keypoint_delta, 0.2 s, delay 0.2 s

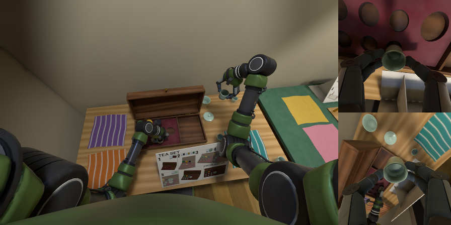R 300 581 455, 0 100 0, 73 0 -68, 38, tips 0 -28 145, 12 28 146, -12 28 147. L -61 881 296, 0 100 0, 98 0 22, 39, tips 0 28 145, 12 -27 146, -12 -28 146. Base. Head 3 60. Camera 964, 0 87 50, 100 0 0

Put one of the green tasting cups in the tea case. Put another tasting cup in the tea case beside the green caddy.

R500500500510499490489500510t500509498i500494498m500494499 L500507501485499497514499504t500492498i500506499m500507499 B500500500 E500500
